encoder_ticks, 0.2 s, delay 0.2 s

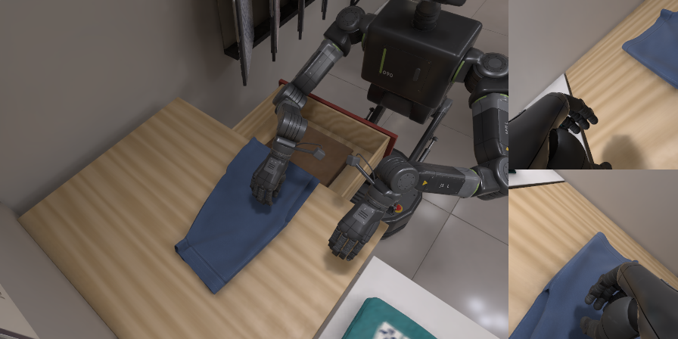R joints 68 10 -36 80 20 -86 31, 681 -87 231, 11 3 -99, 99 4 11, 16, tips 15 31 124, 21 63 125, 4 63 125, -12 63 122, -28 65 109. L joints 84 30 -59 82 47 -75 38, 684 150 272, 12 -3 -99, -99 11 -12, 55, tips 15 -12 124, 21 -81 126, 4 -82 126, -13 -83 122, -28 -85 110. Torso joints 181. Base. Camera 1080 252 1110, -41 -41 -81, -64 77 -6
2825,2167,1637,2961,2272,1074,2406,16,15,31,124,21,63,125,4,63,125,-12,63,122,-28,65,109,3009,2387,1382,2981,2577,1194,2476,55,15,-12,124,21,-81,126,4,-82,126,-13,-83,122,-28,-85,110,181,0,0,2048

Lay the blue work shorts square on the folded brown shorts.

2831,2233,1677,2949,2345,1077,2353,28,15,24,124,21,70,125,4,70,125,-13,71,122,-28,73,109,3023,2257,1360,2878,2548,1195,2502,55,15,-12,124,21,-81,126,4,-82,126,-13,-82,122,-28,-85,110,180,0,0,2048
